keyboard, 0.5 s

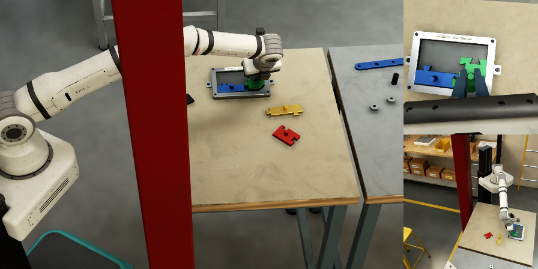R 147 1467 1557, -12 89 44, 97 1 23, 12. Base. Camera 1517, -1 75 67, 100 2 0

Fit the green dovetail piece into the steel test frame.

> f7 w1 x12
